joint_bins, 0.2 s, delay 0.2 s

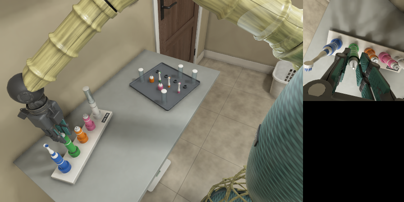R joints 121 -9 39 74 -35 -57 39, 803 192 160, 0 -1 -100, 19 -98 0, 24. Torso joints 663. Base. Camera 290 367 724, 37 -59 -72, -88 -46 -7

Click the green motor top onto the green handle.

125 127 126 128 128 131 128 0 128 128 128 128
